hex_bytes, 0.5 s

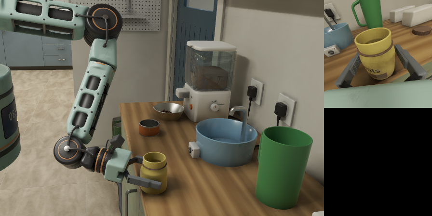R 8 433 685, 98 17 -12, -12 0 -99, 80. Camera 472, 1 35 94, 100 -4 0

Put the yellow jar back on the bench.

82E7FF534800800800000
